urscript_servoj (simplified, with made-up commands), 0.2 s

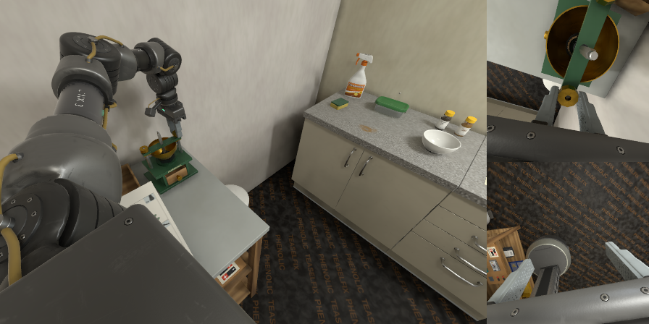R joints 129 42 -126 101 -77 26 143, 517 -365 1165, 0 0 -100, 0 -100 0, 110. L joints 110 65 -134 56 -73 20 -98, 452 711 1010, 0 1 -100, -1 100 1, 29. Torso joints 819. Base. Head 42 44. Camera 112 56 1518, 53 48 -70, 67 -74 0
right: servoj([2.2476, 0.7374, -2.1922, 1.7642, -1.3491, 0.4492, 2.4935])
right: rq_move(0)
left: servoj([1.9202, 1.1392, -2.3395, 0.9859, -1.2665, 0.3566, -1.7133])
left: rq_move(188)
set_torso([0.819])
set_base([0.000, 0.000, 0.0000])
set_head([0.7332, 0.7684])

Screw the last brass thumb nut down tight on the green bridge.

right: servoj([2.2490, 0.7373, -2.1913, 1.7665, -1.3497, 0.4493, 2.4957])
left: servoj([1.9225, 1.1336, -2.3589, 0.9767, -1.2601, 0.3757, -2.2313])
left: rq_move(207)
set_base([0.000, 0.000, -0.0001])
